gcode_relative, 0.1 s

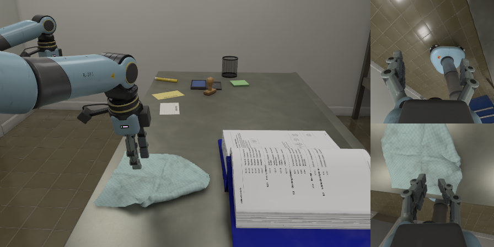R 329 -440 89, 22 6 -97, -76 -61 -20, 26. L 500 241 93, 0 0 -100, 0 -100 0, 104. Camera -109 -965 478, 69 60 -40, 65 -76 0

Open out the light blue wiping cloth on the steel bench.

T1 G91 G1 X9.1 Y-3.5 Z1.2 A-0.6 B1.4 C3.6 S25.9
